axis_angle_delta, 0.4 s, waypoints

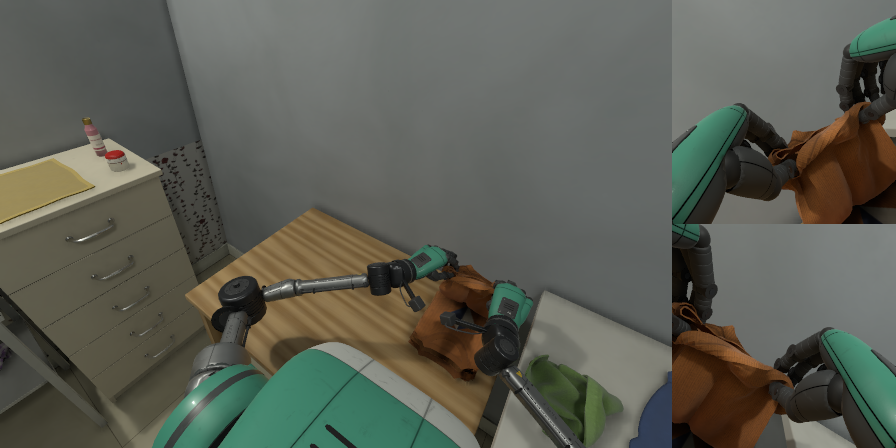R 696 -56 195, 72 9 -69, 69 5 72, 0, tips 21 45 122, 26 61 127, 5 56 125, -12 51 122, -27 52 110. L 693 65 196, 62 -40 -68, -65 23 -73, 0, tips 17 -44 121, 17 -61 126, 4 -58 125, -13 -52 122, -28 -54 110. Base. Camera 48 -37 812, 62 47 -63, 62 -79 3

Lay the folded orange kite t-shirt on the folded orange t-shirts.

right position: -6.8 -0.2 -6.5; rotation: 0.13 -0.91 -0.41 1.0; thumb: -0.1 2.7 -1.5; index: -0.6 -2.3 -1.0; middle: 0.0 -0.9 -0.5; ring: 0.0 0.0 0.0; little: 0.0 0.0 0.0
left position: -6.8 0.0 -6.4; rotation: -0.36 -0.93 0.03 2.4; thumb: 0.3 -2.6 -1.4; index: 0.3 2.2 -0.9; middle: 0.0 1.0 -0.5; ring: 0.0 0.0 0.0; little: 0.0 0.0 0.0
base: 0.0 0.0 0.0
